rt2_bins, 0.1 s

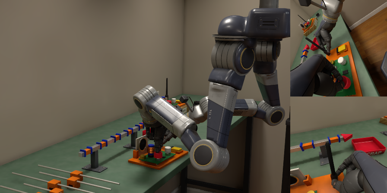R 428 -51 44, 37 52 -77, 82 -58 0, 3, tips 16 34 124, 16 60 125, 7 45 63, -10 43 56, -22 41 51. L 367 114 67, 1 0 -100, -19 98 0, 0, tips 15 -39 124, 16 -54 125, 7 -43 74, -10 -41 66, -22 -39 60. Base. Camera -262 1385 533, 47 -86 -19, -88 -48 1

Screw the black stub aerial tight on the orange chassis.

0 127 128 128 128 128 124 255 128 128 128 128 128 128 128 128 128 128 128 128 128 128 128 128 128 128 128 128 128 231 128 129 128 128 128 128 128 128 128 128 128 128 128 128 128 128 128 128
